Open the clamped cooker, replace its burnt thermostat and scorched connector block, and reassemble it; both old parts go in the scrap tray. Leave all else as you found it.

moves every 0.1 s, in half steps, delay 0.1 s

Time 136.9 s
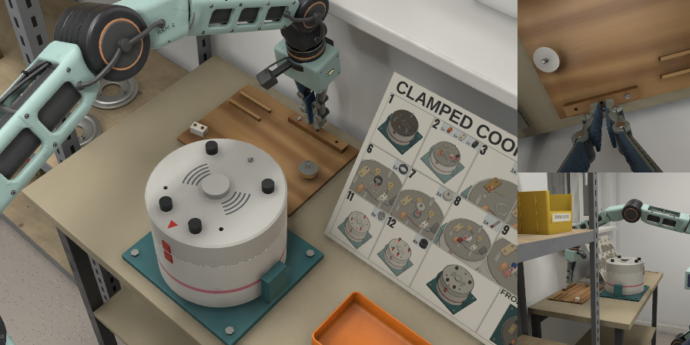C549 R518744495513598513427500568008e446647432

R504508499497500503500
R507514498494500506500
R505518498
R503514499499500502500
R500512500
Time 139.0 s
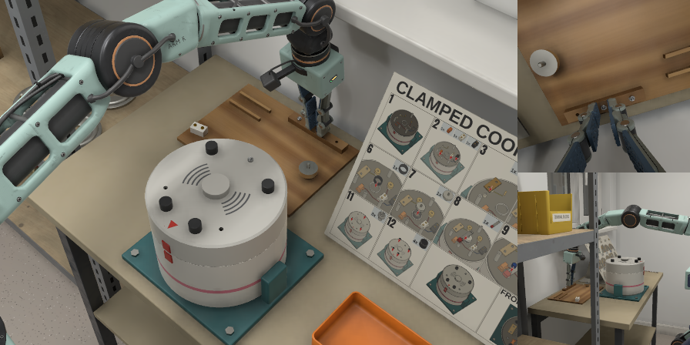C549 R519746494510599509434500575016e449654432

R472432452499594504500e447426511
R464422439499600504500e440420507
R462424434498602506500e446426498
R461426431500602506500e450432493
R463426432501600504500
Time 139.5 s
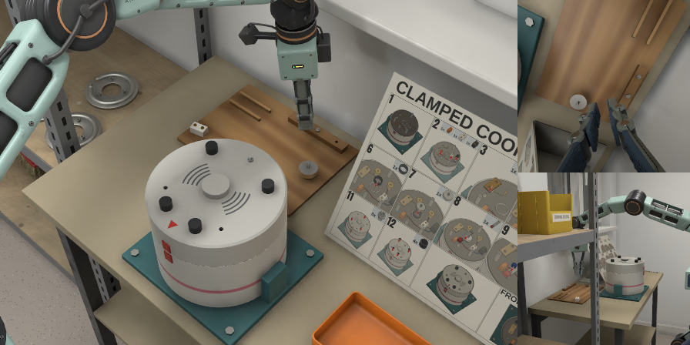C549 R512729481510600499515499599016e436636433

R461426431501602504500
R461428431502600505500
R461432429502600505500
R458436426502602505500e452450481
R456450421503600503500e445454481
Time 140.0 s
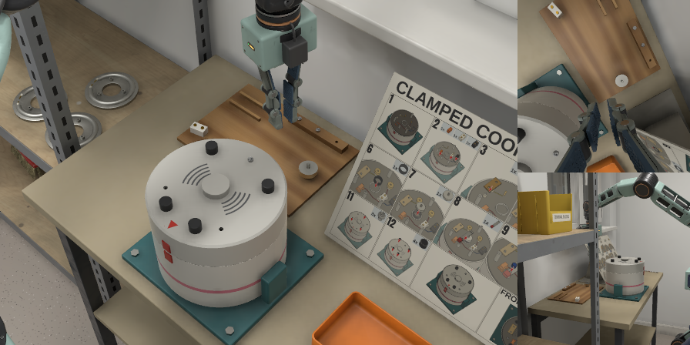C549 R501709462503600497590499543016e423618428

R453466418504600501500
R460492428502596501500
R469512444502588501500
R482516468500556500500
R493508489
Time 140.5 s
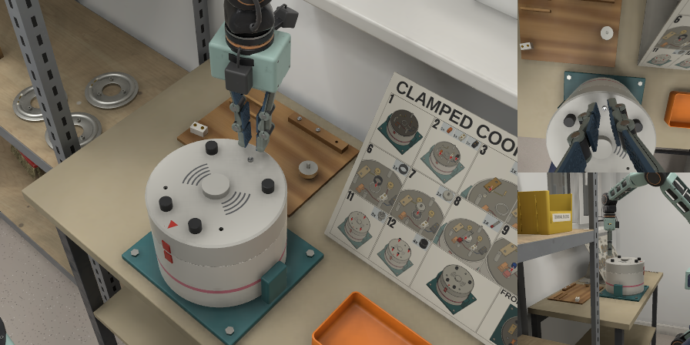C549 R490703442500600501589500454016e408608423

hold
R502502501
hold
hold
R500514500500520500500
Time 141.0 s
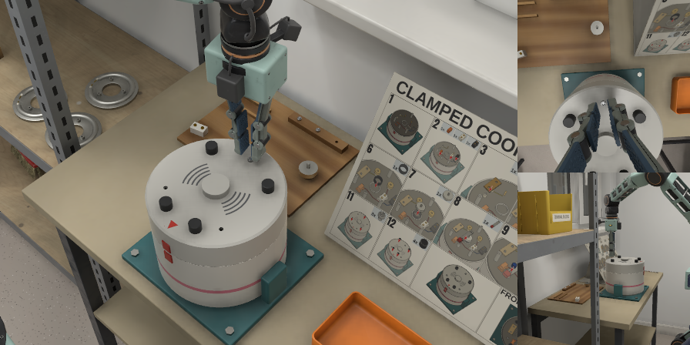C549 R490704441500600500585500448016e408608424

R502524501500538500500
R502524501500530500500
R500518500500516500484
R500510500
hold
